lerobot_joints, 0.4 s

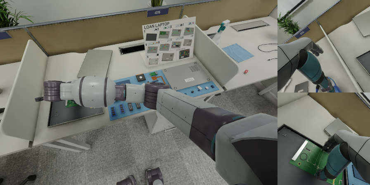R joints 71 0 -75 87 10 -96 77, 654 245 794, -2 -6 -100, 99 -10 -1, 82, tips 21 7 153, 30 109 155, 6 110 155. L joints 35 51 18 107 53 -89 2, 642 580 1023, 0 0 -100, -100 0 0, 119, tips 21 13 152, 30 -130 154, 6 -130 154. Torso joints 480. Base. Head -17 58. Camera 182 -20 1428, 51 -15 -85, -29 -96 0
{"right_j1.pos": 70.8, "right_j2.pos": -0.1, "right_j3.pos": -74.9, "right_j4.pos": 87.1, "right_j5.pos": 9.7, "right_j6.pos": -96.1, "right_j7.pos": 77.3, "right_grip.pos": 69, "right_thumb_x.pos": 21.0, "right_thumb_y.pos": 7.0, "right_thumb_z.pos": 153.3, "right_index_x.pos": 29.8, "right_index_y.pos": 109.0, "right_index_z.pos": 154.7, "right_middle_x.pos": 5.9, "right_middle_y.pos": 109.6, "right_middle_z.pos": 154.6, "left_j1.pos": 35.0, "left_j2.pos": 50.6, "left_j3.pos": 17.6, "left_j4.pos": 106.5, "left_j5.pos": 52.7, "left_j6.pos": -88.9, "left_j7.pos": 2.0, "left_grip.pos": 100, "left_thumb_x.pos": 21.4, "left_thumb_y.pos": 13.5, "left_thumb_z.pos": 151.9, "left_index_x.pos": 29.9, "left_index_y.pos": -129.6, "left_index_z.pos": 153.6, "left_middle_x.pos": 5.8, "left_middle_y.pos": -130.1, "left_middle_z.pos": 154.5, "t1.pos": 479.8, "forward.pos": 0.0, "left.pos": 0.0, "turn_left.pos": 0.0, "pan.pos": -16.6, "tilt.pos": 57.8}

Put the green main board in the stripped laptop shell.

{"right_j1.pos": 70.1, "right_j2.pos": 0.9, "right_j3.pos": -75.7, "right_j4.pos": 88.9, "right_j5.pos": 7.1, "right_j6.pos": -95.0, "right_j7.pos": 79.1, "right_grip.pos": 69, "right_thumb_x.pos": 21.2, "right_thumb_y.pos": 7.3, "right_thumb_z.pos": 153.2, "right_index_x.pos": 29.7, "right_index_y.pos": 108.9, "right_index_z.pos": 154.5, "right_middle_x.pos": 5.9, "right_middle_y.pos": 109.8, "right_middle_z.pos": 154.6, "left_j1.pos": 35.0, "left_j2.pos": 50.6, "left_j3.pos": 17.6, "left_j4.pos": 106.6, "left_j5.pos": 52.7, "left_j6.pos": -88.9, "left_j7.pos": 2.1, "left_grip.pos": 100, "left_thumb_x.pos": 21.4, "left_thumb_y.pos": 13.5, "left_thumb_z.pos": 151.9, "left_index_x.pos": 29.9, "left_index_y.pos": -129.6, "left_index_z.pos": 153.6, "left_middle_x.pos": 5.8, "left_middle_y.pos": -130.1, "left_middle_z.pos": 154.5, "t1.pos": 479.8, "forward.pos": 0.0, "left.pos": 0.0, "turn_left.pos": 0.0, "pan.pos": -16.6, "tilt.pos": 57.8}
